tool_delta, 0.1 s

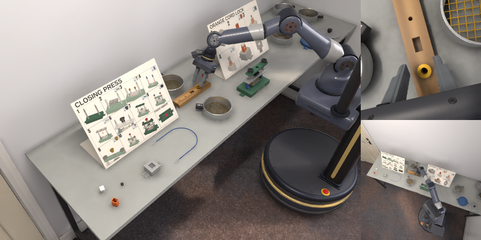R 92 995 1268, -32 90 -30, -72 -2 70, 38. Base. Camera 1060, 0 71 71, 100 0 0

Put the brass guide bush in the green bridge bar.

R493500506 B500500500
